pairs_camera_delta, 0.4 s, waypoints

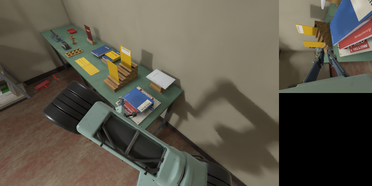R -128 49 779, -11 -55 83, 40 74 55, 13. Base. Head 16 50. Camera 759, 0 -64 -77

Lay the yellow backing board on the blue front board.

position x=-20 y=-39 z=+11 rotation rx=-6.4 ry=+5.9 rz=-25.0 | base forward=+0 left=+0 turn_left=+0.0 | head pan=-0.1 tilt=+0.0
